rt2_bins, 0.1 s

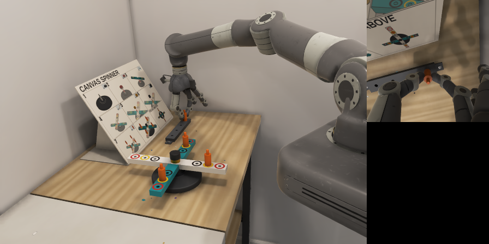R 802 -104 49, 1 -5 -100, 25 -97 5, 13, tips 0 -19 175, 30 115 165, 0 17 178, -30 115 165. Base. Camera -154 606 508, 74 -55 -39, -61 -79 -6

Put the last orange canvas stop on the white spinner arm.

0 128 128 128 128 128 128 254 128 128 128 128 126 129 128 128 128 128 126 129 128 128 128
